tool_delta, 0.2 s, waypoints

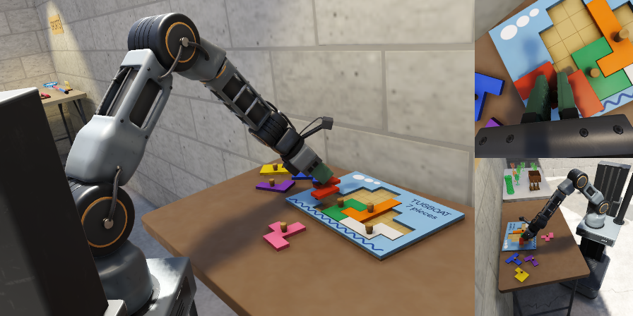R 147 423 943, 63 77 8, 12 0 -99, 13. Base. Camera 502, -6 34 94, 99 16 0

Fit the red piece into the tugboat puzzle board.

R487500518497500503487 B500500500
